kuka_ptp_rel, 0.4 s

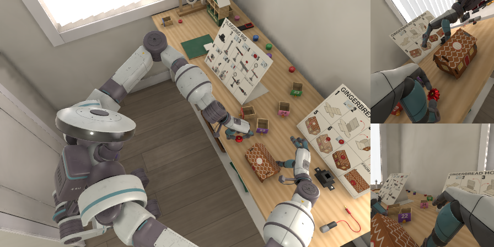R joints -39 120 62 87 -1 27 124, 878 -253 844, 8 68 -73, 82 37 43, 114, tips 21 -9 153, 30 125 155, 6 125 154. L joints 141 31 -106 114 56 -59 73, 741 -68 792, 5 -3 -100, -91 41 -5, 17, tips 25 -32 133, 26 -84 136, 8 -55 79. Torso joints 222. Base. Camera 329 -528 1915, 15 50 -85, 90 -42 -9

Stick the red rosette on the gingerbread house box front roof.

R: GRIP(115.0)
L: PTP_REL {A1 0.34, A2 -0.20, A3 0.20, A4 -0.19, A5 0.82, A6 -0.47, A7 -0.55}
L: GRIP(2.9)
